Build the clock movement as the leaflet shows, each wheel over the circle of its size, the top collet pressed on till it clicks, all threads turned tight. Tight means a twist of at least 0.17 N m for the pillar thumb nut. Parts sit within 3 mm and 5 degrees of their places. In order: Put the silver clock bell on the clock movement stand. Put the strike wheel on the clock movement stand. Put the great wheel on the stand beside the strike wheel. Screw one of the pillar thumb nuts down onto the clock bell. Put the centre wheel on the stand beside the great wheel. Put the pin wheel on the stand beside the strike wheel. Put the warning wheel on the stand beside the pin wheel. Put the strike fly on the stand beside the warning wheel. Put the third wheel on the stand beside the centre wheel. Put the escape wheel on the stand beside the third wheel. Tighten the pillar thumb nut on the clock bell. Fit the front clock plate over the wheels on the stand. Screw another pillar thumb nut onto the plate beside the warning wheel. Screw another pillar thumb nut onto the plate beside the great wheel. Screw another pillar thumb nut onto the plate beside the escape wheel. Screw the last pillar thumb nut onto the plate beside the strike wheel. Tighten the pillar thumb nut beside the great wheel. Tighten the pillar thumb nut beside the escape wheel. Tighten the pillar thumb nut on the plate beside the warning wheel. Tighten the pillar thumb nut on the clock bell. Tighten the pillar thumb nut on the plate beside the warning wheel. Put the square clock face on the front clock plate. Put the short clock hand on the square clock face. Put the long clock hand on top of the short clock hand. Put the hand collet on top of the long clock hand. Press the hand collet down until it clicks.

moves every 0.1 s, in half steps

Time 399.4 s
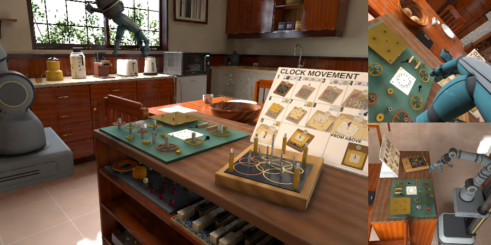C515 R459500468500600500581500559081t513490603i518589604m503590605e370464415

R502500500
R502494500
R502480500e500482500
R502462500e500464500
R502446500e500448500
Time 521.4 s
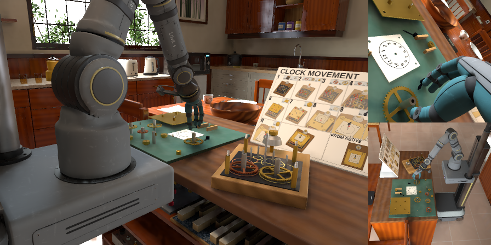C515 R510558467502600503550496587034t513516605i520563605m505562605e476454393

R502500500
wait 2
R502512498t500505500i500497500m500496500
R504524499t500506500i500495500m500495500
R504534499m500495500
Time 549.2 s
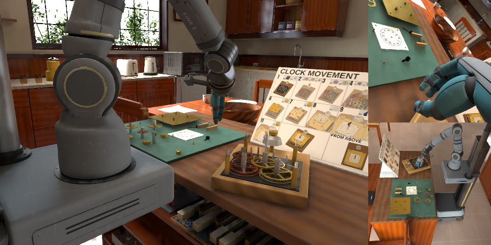C515 R523545441499600509526492596015t512525605i520553606m505553605e472449376

R391500622496490499500
R386500615498490500500
R379500610498490498500
R375500599498490498500
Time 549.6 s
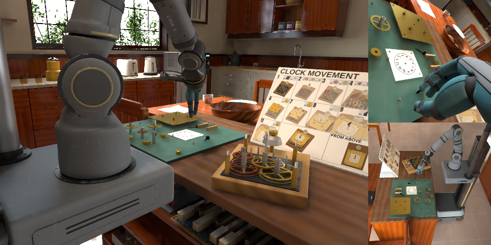C515 R505546460499600507521494598015t513525605i520553606m505553605e471449381

R370500590498490498500
R368498578498490498500
R371498568498492500500
R376496559498492500500
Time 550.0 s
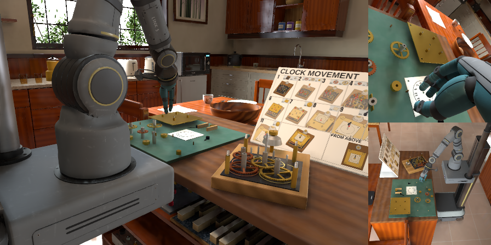C515 R485546473500600505515495599015t513525605i520553606m505553605e468450386

R385514552498494500500
R394538547500494498500
R418558535500494498500
R448564523
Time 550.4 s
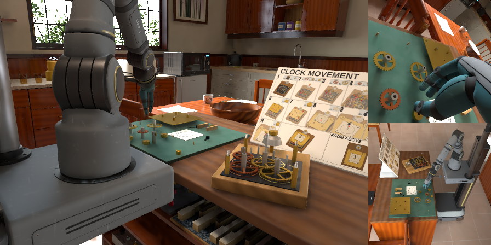C515 R468550481501600504512496599015t513525605i520553606m505553605e460452395

R477552509
hold
hold
hold
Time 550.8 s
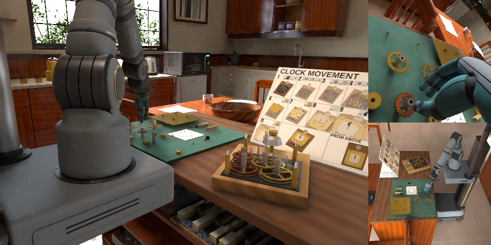C515 R465557482501600504511496599015t513525605i520553606m505553605e460454400

hold
hold
hold
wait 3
R504512499t500497500i500503500m500503500
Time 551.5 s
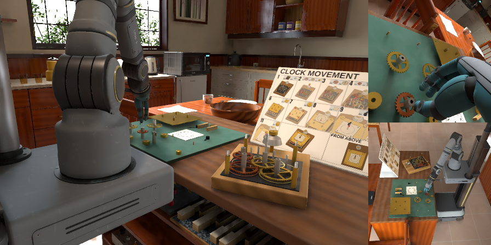C515 R465557482501600504511496599015t513525605i520553606m505553605e460454400

R504524501i500504500m500504500
R504534501500500502500t500497500m500503500
R504534503
R502532502
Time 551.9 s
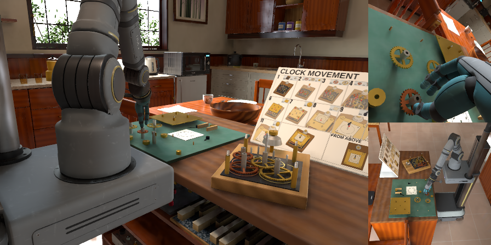C515 R465562482500600504511496599022t512522605i520557606m505556605e463456403

R502528500
R500520500
hold
hold
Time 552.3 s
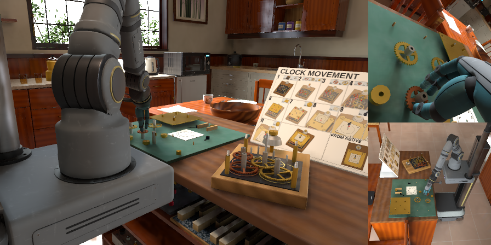C515 R465565482500600504511496599022t512522605i520557606m505556605e464458406

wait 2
Rt500507500i500494500m500495500
hold
Ri500494500m500495500
Rt500506500i500494500m500495500
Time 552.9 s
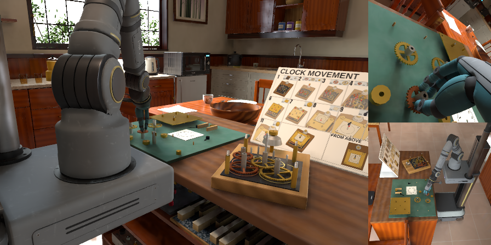C515 R465565482500600504511496599011t512528605i520552606m505552605e464458406

Rt500505500i500494500m500495500
Rt500501500i500493500m500495500
Ri499499499m500495500
Rm500495500
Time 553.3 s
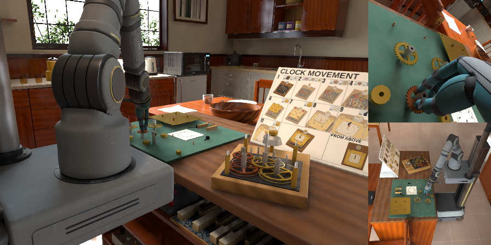C515 R465565482500600504511496599007t512528605i521547606m505547606e464458406

Rt501508498i499496498m500499499
Rt502513496i499493498m500499498
Rt501511497i499493499
hold
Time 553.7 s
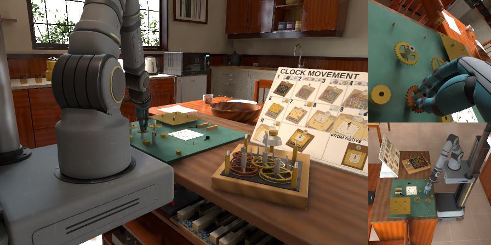C515 R465565482500600504511496599005t512530605i521548606m505546605e464458406

Rt502508498i498493498
hold
hold
R502480498m500497499
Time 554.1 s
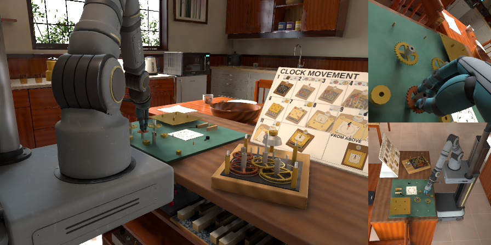C515 R465565482500600504511496599005t511530605i521547606m505547605e464458406

R502456498t503509498
R504416499
R509388495500504500500t503510497i498493498
R527386482500514500500
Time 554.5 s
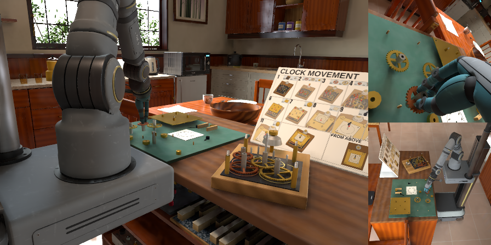C515 R465558482500600504511496599005t511530605i521547606m506546605e460454399

R543398468500526500500t503511496i498492497
R563422453500538500500
R581450441500548500500t503510497
R595476433500554500500e483490451
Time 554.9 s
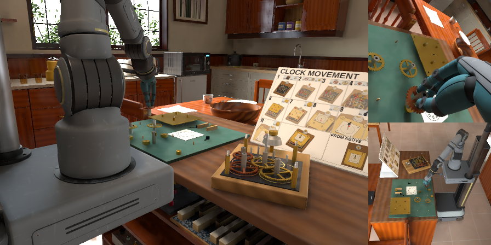C515 R473541476501600504527496596004t511530605i521547606m506547605e453449387

R608494423500560500500e475494464
R619500414500568500500e461500476
R629500405500576498500e447506490
R636498400500580498500e443510502
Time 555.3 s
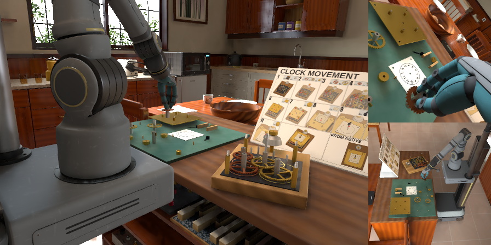C515 R490541463501600503558496581004t511530605i521547606m506546605e449449382

R638496399500580498500
R638498397498580498500
R640498397498580498500
R640500395498582498500
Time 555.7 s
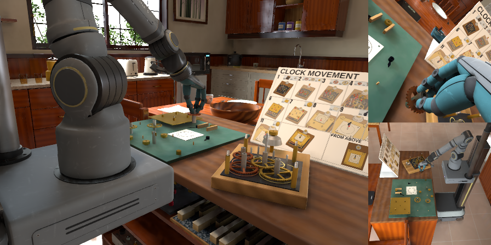C515 R511541448503600502587497549004t511530605i521547606m506547605e443451385

R640500397498582498500
R640502397498582498500
R636506398498578498500
R629512401498574498500
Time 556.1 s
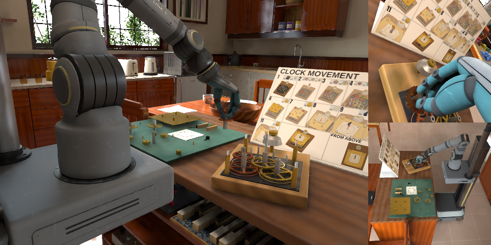C515 R533541432504600500600496507004t511530605i521547606m506547605e446454397

R607524418500562500500
R571538446500542500500
R539542471
R516530488
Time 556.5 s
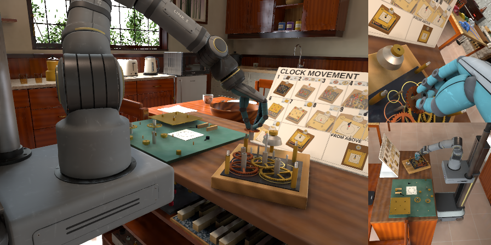C515 R546545422504600499598496481004t511530605i521547606m506547605e454459408

hold
Rt504511497
hold
hold
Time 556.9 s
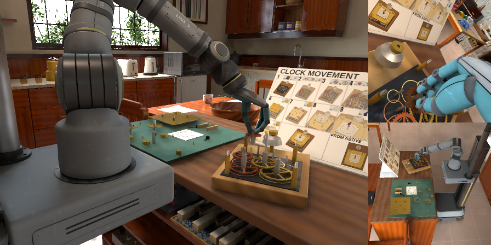C515 R547548421504600499598496479004t512530605i521547606m506547605e455460409

R500502498502500498500
R498506498505500497500t503509497i498493498
R494510497509500493500t503508498i498494498
R494512497509500493500
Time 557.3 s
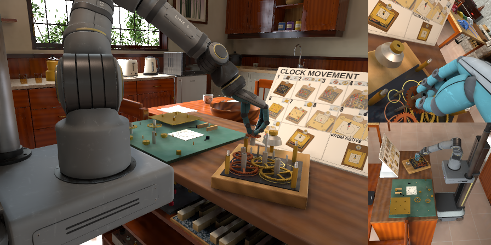C515 R547549421505600501598495479004t512530605i521548606m506547605e454460409

R496514497509500495500
R499514496
R500514498
R500516498
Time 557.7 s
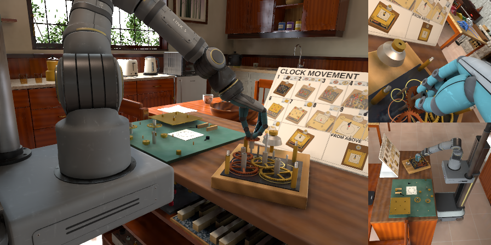C515 R546551421508600505598494479005t513530605i521547606m506546605e454460409

R502516498
R502516498
R502516500
R502514500
